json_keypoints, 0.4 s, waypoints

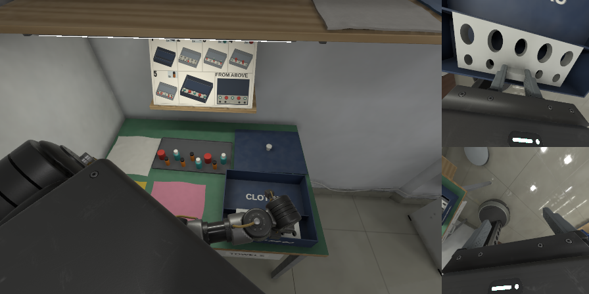R 438 -487 409, 0 0 -100, 0 -100 0, 110. L 409 66 78, 8 6 -99, 54 -84 -1, 35. Base. Head 38 50. Camera 111 47 830, 51 40 -77, 61 -79 0
{"right": {"points": [437.5, -487.0, 529.2, 437.5, -421.9, 409.2, 437.5, -551.9, 409.2]}, "left": {"points": [398.6, 58.1, 197.7, 423.4, 42.5, 78.1, 393.7, 88.8, 78.6]}, "base": [0.0, 0.0, 0.000], "head": [0.662, 0.873]}

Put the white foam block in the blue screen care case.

{"right": {"points": [437.7, -486.7, 529.3, 437.7, -421.6, 409.3, 437.7, -551.6, 409.3]}, "left": {"points": [397.8, 58.3, 178.3, 421.6, 44.5, 58.8, 394.5, 87.0, 59.1]}}
